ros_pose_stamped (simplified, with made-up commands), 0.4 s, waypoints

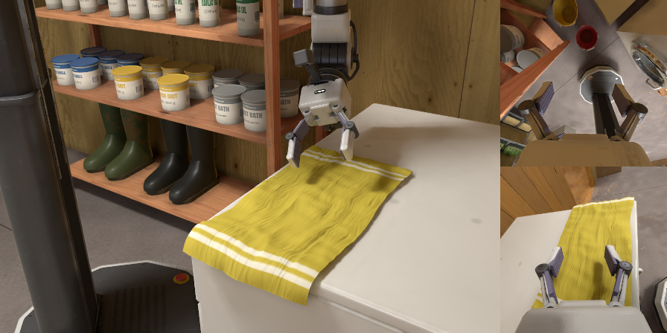R 417 -440 905, -32 -84 -43, -83 47 -29, 71. L 564 248 987, 0 0 -100, 0 -100 0, 96. Camera 214 -1146 1252, 12 89 -44, 99 -16 -4
right_pose: {position: {x: 0.4172, y: -0.4399, z: 0.9051}, orientation: {x: 0.360, y: -0.766, z: 0.368, w: 0.384}}
right_gripper: {position: 0.0713}
left_pose: {position: {x: 0.5641, y: 0.2477, z: 0.9865}, orientation: {x: -1.000, y: 0.000, z: 0.001, w: 0.000}}
left_gripper: {position: 0.0960}

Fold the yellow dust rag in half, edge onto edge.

right_pose: {position: {x: 0.3485, y: -0.4866, z: 0.9114}, orientation: {x: 0.367, y: -0.722, z: 0.493, w: 0.318}}
left_pose: {position: {x: 0.5638, y: 0.2477, z: 0.9866}, orientation: {x: -1.000, y: 0.000, z: 0.001, w: 0.001}}
